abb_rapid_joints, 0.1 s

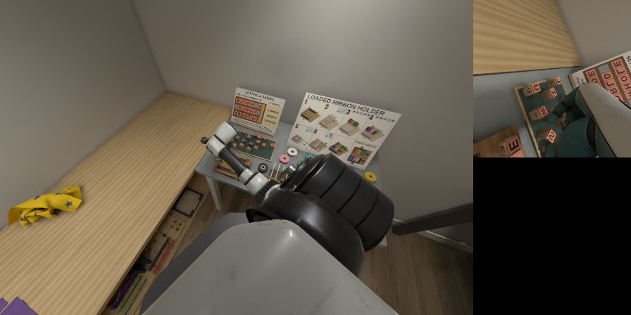R joints 9 15 89 -13 -72 30, 467 -409 73, -11 -17 -98, 85 -52 -1, 13, tips 15 27 124, 15 67 125, 6 43 71, -10 40 65, -22 39 59. Torso joints 446. Base. Head -44 55. Camera 42 -54 737, 41 -40 -82, -70 -71 0
MoveAbsJ [9.3,15.0,88.6,-13.1,-71.5,29.9], vmax, fine, tool0;
g_MoveTo 12.9;
Set_thumb [14.5,27.2,123.7];
Set_index [15.5,66.9,125.2];
Set_middle [6.3,43.3,71.4];
Set_ring [-9.9,40.5,65.1];
Set_little [-21.6,39.0,59.1];
Set_torso [445.7];
Set_base [0.0,0.0,0.0];
Set_head [-44.4,55.3];

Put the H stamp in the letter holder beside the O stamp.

MoveAbsJ [10.2,21.4,86.9,4.0,-62.2,7.2], vmax, fine, tool0;
g_MoveTo 12.8;
Set_thumb [14.6,27.5,123.8];
Set_index [15.4,66.2,125.1];
Set_middle [6.3,43.3,73.4];
Set_ring [-9.9,40.5,66.3];
Set_little [-21.4,39.1,59.1];
Set_head [-44.2,55.3];
